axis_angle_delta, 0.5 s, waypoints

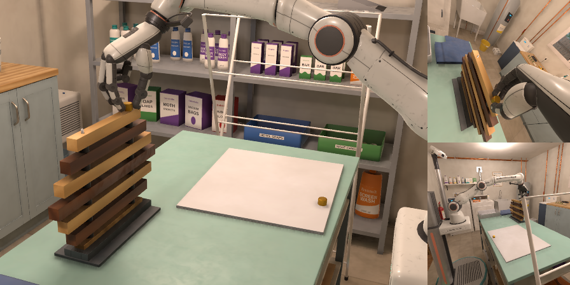R 841 -44 311, 0 1 -100, 75 66 1, 18, tips 21 46 177, 34 85 179, 9 85 179, -14 57 94, -30 55 84. Base. Camera 221 1047 664, 32 -88 -34, -94 -35 2

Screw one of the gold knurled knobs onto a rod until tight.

position: 0.0 0.0 0.0; rotation: 0.01 0.02 -1.00 10.8; gripper: 0.1; thumb: 0.1 1.1 -0.4; index: -0.1 -0.6 -0.2; middle: 0.0 -0.6 -0.3; ring: 0.0 0.0 -0.6; little: 0.1 0.1 -0.5
base: 0.0 0.0 0.0
